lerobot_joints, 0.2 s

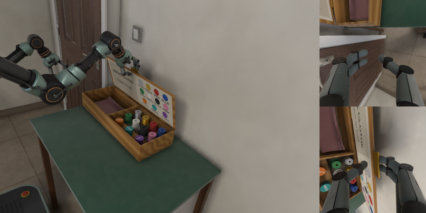R joints 42 -8 86 2 -86 -1, 727 -149 324, 66 16 -73, 74 2 67, 24, tips 0 -21 145, 12 20 146, -12 20 146. L joints 0 4 127 7 -97 3, 492 233 188, 50 -7 -86, -87 -1 -50, 24, tips 0 21 145, 12 -20 146, -12 -20 147. Torso joints 776. Base. Camera 115 -1012 736, 61 62 -50, 76 -64 13
{"right_j1.pos": 41.5, "right_j2.pos": -7.7, "right_j3.pos": 86.4, "right_j4.pos": 1.8, "right_j5.pos": -85.9, "right_j6.pos": -1.1, "right_grip.pos": 19, "right_thumb_x.pos": 0.0, "right_thumb_y.pos": -20.9, "right_thumb_z.pos": 145.5, "right_index_x.pos": 11.5, "right_index_y.pos": 19.6, "right_index_z.pos": 146.4, "right_middle_x.pos": -11.5, "right_middle_y.pos": 20.2, "right_middle_z.pos": 146.4, "left_j1.pos": 0.4, "left_j2.pos": 3.8, "left_j3.pos": 126.6, "left_j4.pos": 7.1, "left_j5.pos": -96.5, "left_j6.pos": 3.4, "left_grip.pos": 19, "left_thumb_x.pos": 0.0, "left_thumb_y.pos": 21.2, "left_thumb_z.pos": 145.4, "left_index_x.pos": 11.5, "left_index_y.pos": -19.7, "left_index_z.pos": 146.1, "left_middle_x.pos": -11.5, "left_middle_y.pos": -20.2, "left_middle_z.pos": 146.6, "t1.pos": 775.8, "forward.pos": 0.0, "left.pos": 0.0, "turn_left.pos": 0.0}

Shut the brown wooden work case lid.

{"right_j1.pos": 38.8, "right_j2.pos": -7.1, "right_j3.pos": 90.2, "right_j4.pos": 3.8, "right_j5.pos": -86.5, "right_j6.pos": -1.7, "right_grip.pos": 19, "right_thumb_x.pos": 0.0, "right_thumb_y.pos": -21.4, "right_thumb_z.pos": 145.6, "right_index_x.pos": 11.5, "right_index_y.pos": 19.5, "right_index_z.pos": 146.8, "right_middle_x.pos": -11.5, "right_middle_y.pos": 20.3, "right_middle_z.pos": 147.1, "left_j1.pos": 0.4, "left_j2.pos": 3.8, "left_j3.pos": 126.5, "left_j4.pos": 7.1, "left_j5.pos": -96.5, "left_j6.pos": 3.4, "left_grip.pos": 19, "left_thumb_x.pos": 0.0, "left_thumb_y.pos": 21.5, "left_thumb_z.pos": 145.4, "left_index_x.pos": 11.5, "left_index_y.pos": -19.5, "left_index_z.pos": 146.2, "left_middle_x.pos": -11.5, "left_middle_y.pos": -20.9, "left_middle_z.pos": 146.8, "t1.pos": 775.8, "forward.pos": 0.0, "left.pos": 0.0, "turn_left.pos": 0.0}
